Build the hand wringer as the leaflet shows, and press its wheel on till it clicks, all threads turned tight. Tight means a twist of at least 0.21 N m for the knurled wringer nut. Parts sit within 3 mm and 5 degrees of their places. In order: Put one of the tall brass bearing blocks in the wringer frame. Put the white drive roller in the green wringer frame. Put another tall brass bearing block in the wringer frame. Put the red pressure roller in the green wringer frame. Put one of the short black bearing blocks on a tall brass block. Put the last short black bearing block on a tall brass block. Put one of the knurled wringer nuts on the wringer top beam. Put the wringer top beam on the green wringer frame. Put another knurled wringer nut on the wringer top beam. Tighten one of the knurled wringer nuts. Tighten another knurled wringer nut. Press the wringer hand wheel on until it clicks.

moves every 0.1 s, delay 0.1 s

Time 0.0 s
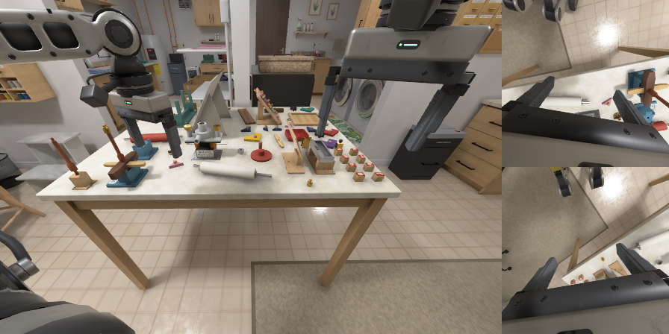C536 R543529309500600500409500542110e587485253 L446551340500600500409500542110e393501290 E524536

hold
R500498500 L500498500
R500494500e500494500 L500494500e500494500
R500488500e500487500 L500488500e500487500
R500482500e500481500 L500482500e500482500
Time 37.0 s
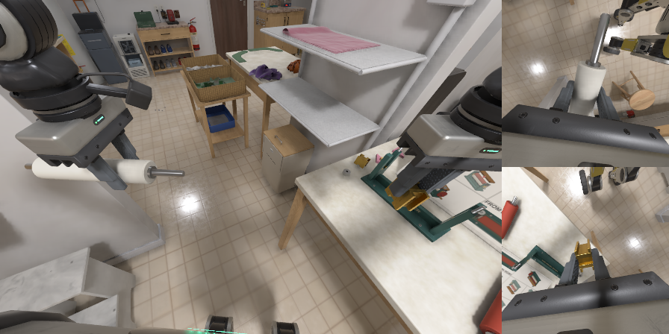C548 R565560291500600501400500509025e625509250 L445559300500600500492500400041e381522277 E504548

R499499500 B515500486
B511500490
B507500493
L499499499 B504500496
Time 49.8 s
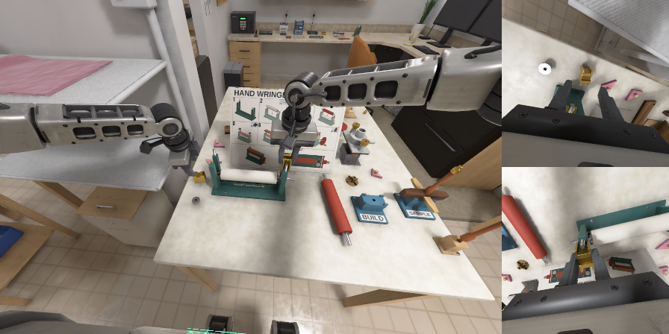C548 R528596342500600501401499511025e581518298 L451609350499598521495479598050e398533296 E504548

R500520499
R501523499
R501522499
R501518499
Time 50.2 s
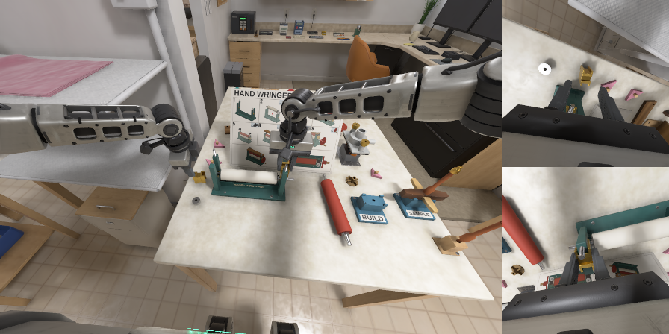C548 R528605342500600501401500511025e580523300 L451610350499598521495479598050e398533296 E504548

R501513499
R501509499
R501506499
R501503499
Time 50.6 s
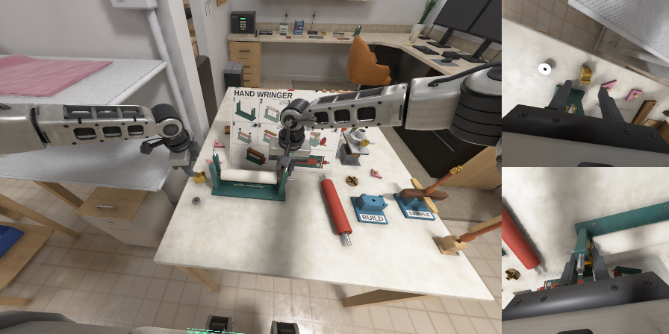C548 R528610342500600501401500511025e579525300 L451610350499598521495479598050e398533296 E504548

hold
hold
R501501499500500500510
R501501499500500500509
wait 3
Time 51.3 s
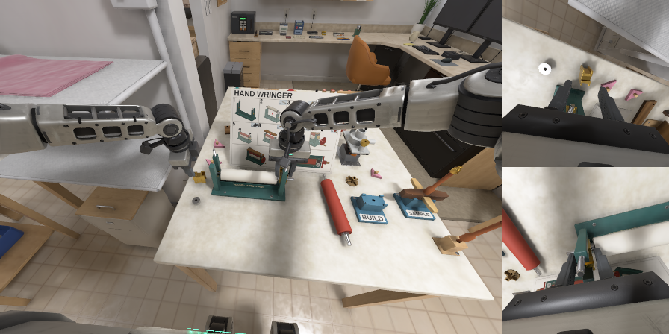C548 R528610342500600501401500511034e579525300 L451610350499598521495479598050e398533296 E504548

hold
R500496501
R500490501
R500479500
R499468500
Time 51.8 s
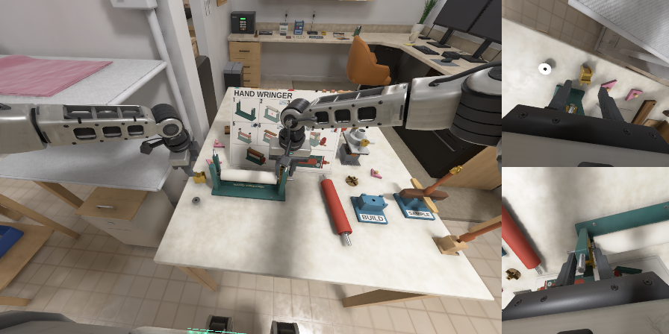C548 R528607342500600501401500511034e580523300 L451610350499598521495479598050e398533296 E504548

R500462500
R501461498
R512467492500499500534
R529480481499498500500
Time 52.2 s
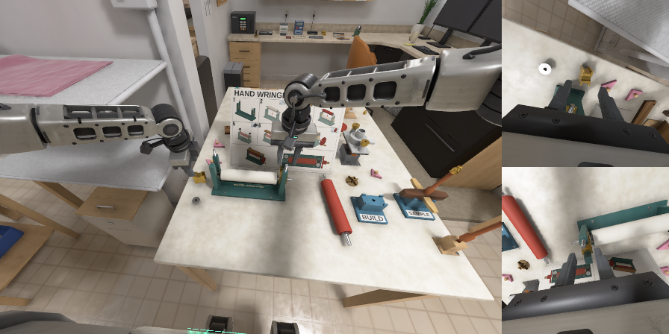C548 R529591341500600501401500510036e584515297 L451610350499598521495479598050e398533296 E504548

R542491473499497500500e541487476
R547499469500496500500
R548502467500496500500
R549503467499497500500
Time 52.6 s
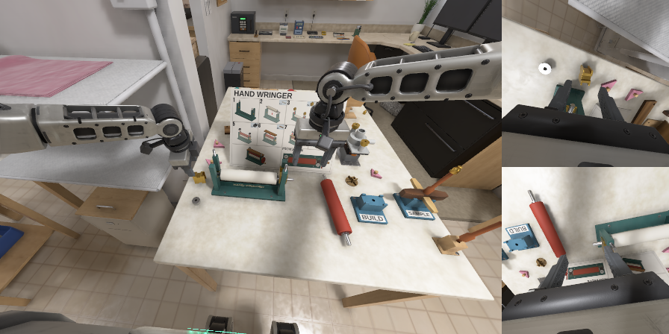C548 R547588329500600501400500505068e603512284 L451610350499598521495479598050e398533296 E504548

R549503468499497500500
R549503467499496499500
R540508473499497499500
R526517482499498500500
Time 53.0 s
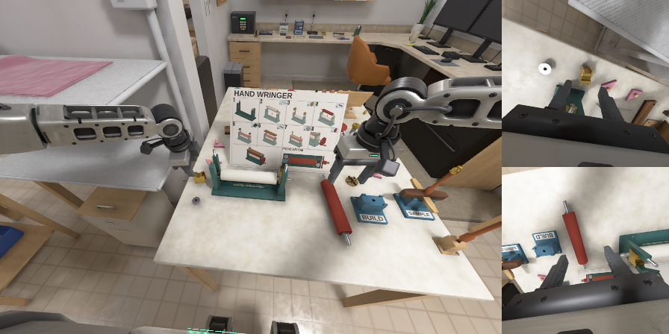C548 R567589315500600500400500500068e619515266 L451610350499598521495479598050e398533296 E504548

R513520492
R505516497e501502499
R501509500
R500503500
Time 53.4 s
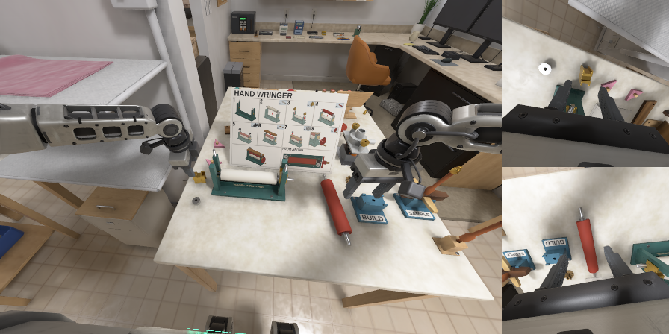C548 R573596312500600500400500499068e621517264 L451610350499598521495479598050e398533296 E504548

R500501500
hold
hold
hold
R500508500500500500492 L501508502500499500492
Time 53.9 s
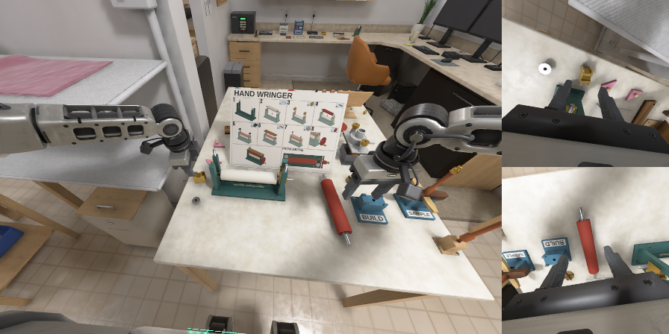C548 R573596312500600500400500499068e621517264 L451610350499598521495479598050e398533296 E504548

R500519500 L502518505500498500500
R500532500 L503527507500498500500
R499542499500501500500e497523509 L502530508500498500500
R499547499 L501528507e511512506
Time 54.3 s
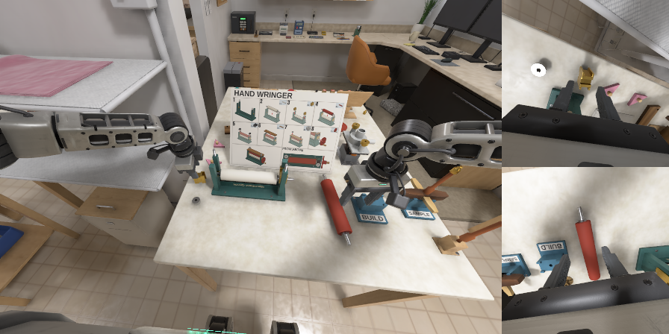C548 R572609312500600499400500500060e620523267 L452619353499598520492479598042e402538298 E504548

R499546499501501500500 L500523505
R499537500 L500516504
R499527499 L500511502500500500460
R500520500 L500505501500500500460
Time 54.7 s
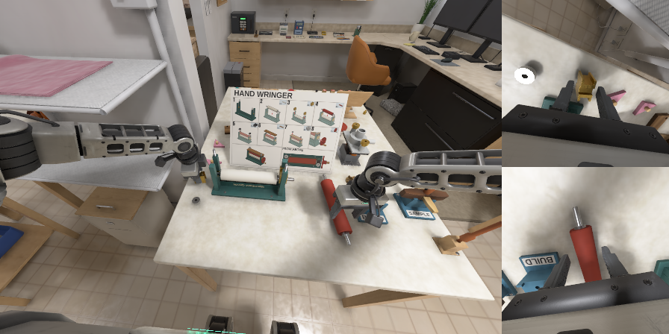C548 R572626311500600500400500500060e617530272 L452627355499598520492480598028e405542300 E504548

R500517500e498511502 L500502500501500500473
R500513501e499512500
R500507501e500508499
Re501505498
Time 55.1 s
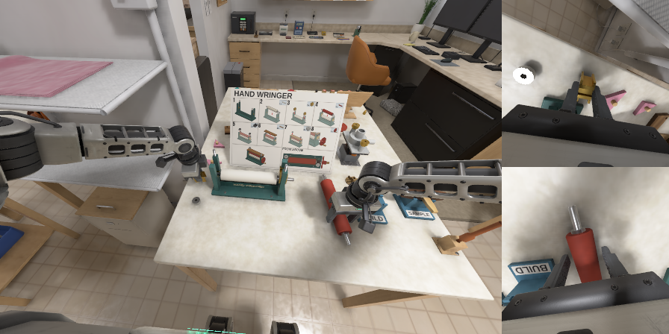C548 R572631311500600500400500500060e616535273 L452627355499598521492479597025e405542300 E504548

hold
hold
R500501500500500500460
R500501500500500500460
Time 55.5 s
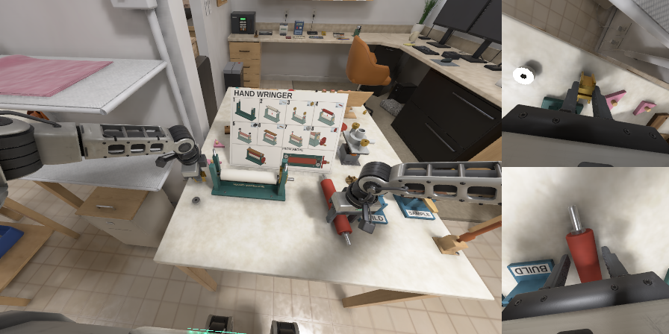C548 R572631312500600500400500500058e616535272 L452627355499598521492479597025e405542300 E504548

R500500500500500500460
R500500501500500500490
R500500501500500500490
R500500501500500500490
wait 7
R499500501
hold
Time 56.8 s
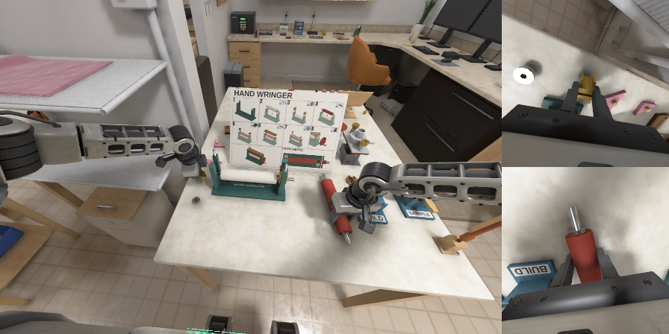C548 R572631312500600500400500500041e616535272 L452627355499598521492479597025e405542300 E504548

hold
R500500501
R500499501 L499502501
R500492501 L499495501
R500483500 L499486500
R499470500 L501470500500500500500
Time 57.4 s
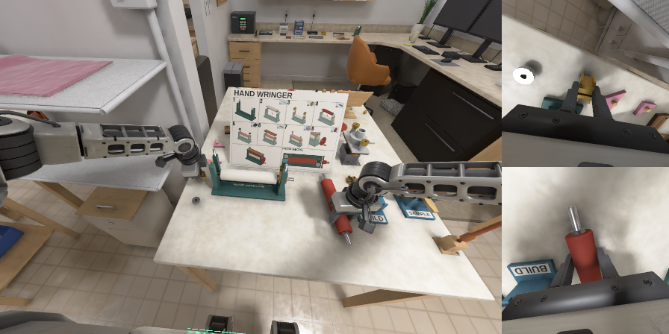C548 R572630311500600500400500500041e617534271 L452626355498598521492479597025e404541299 E504548

R499459498501502500500 L502459499500497500500
R498454494500515500500 L503455498498486499500e496478500
R497454489500528500500 L504457497497473497500e500479502
R496454486500535500500 L507457497496466496500
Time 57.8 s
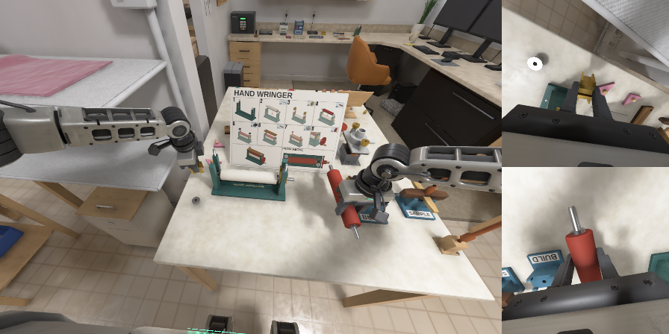C548 R571612310500600499401500516041e621527265 L453609354497598519478481596025e402532299 E504548

R495454485501537500500 L508458497496464495500
R495455485500537499500 L507458497496463495500
R495455485500537499500e505486487 L508459496495462496500
R495455485500537500500e504485487 L514465495495463496500
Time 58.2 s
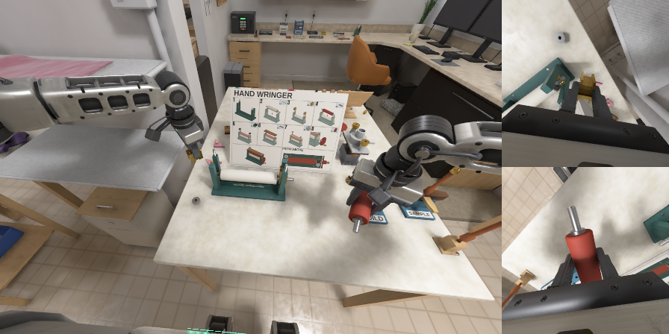C548 R569593303500600499424501565041e624522258 L456591353496599510430490570025e405526301 E504548

R496455485501537500500e503485487 L521474493496464496500
R496455485501537500500 L526486492497466496500
R495455485500536500500 L528496492497471496500e515497508
R496459486500533499500 L522500493498479497500
